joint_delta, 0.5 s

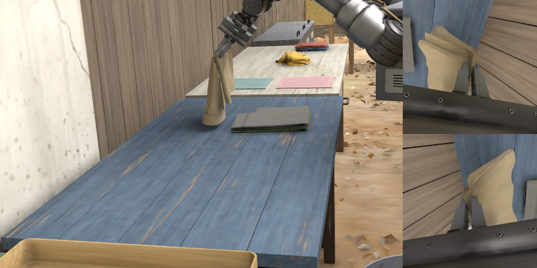R joints 119 5 -126 61 -40 16 46, 783 -73 286, 59 24 -77, -71 -29 -64, 7. L joints 128 -2 -128 77 -66 5 97, 701 122 286, 59 24 -77, 71 29 64, 7. Torso joints 641. Base. Camera -374 1868 580, 54 -80 -27, -84 -54 -7

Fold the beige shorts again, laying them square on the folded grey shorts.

R474514505535512452503498 L471503501527505459530498 B500500500
